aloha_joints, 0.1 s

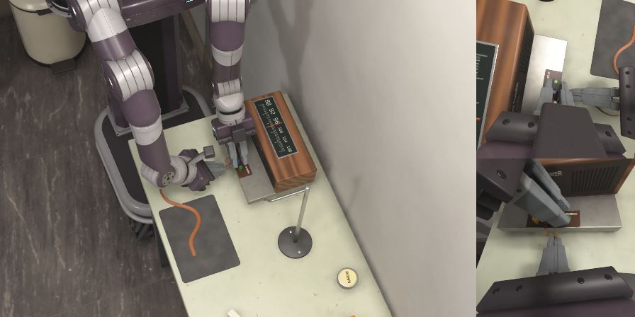R joints -5 81 22 63 74 49 20, 442 7 22, -10 72 -68, 99 13 -1, 1. L joints -23 57 34 92 16 -32 3, 451 58 51, 48 -4 -88, -7 -100 1, 16. Torso joints 850. Camera 1291 -375 1782, -43 22 -88, 41 91 3
[-0.405, 1.001, 0.598, 1.611, 0.286, -0.565, 0.060, 0.16, -0.089, 1.408, 0.388, 1.094, 1.296, 0.856, 0.350, 0.01, 0.850]

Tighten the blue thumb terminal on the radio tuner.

[-0.522, 1.068, 0.484, 1.587, 0.890, -0.498, 0.018, 0.16, -0.089, 1.409, 0.388, 1.093, 1.295, 0.857, 0.350, 0.00, 0.850]
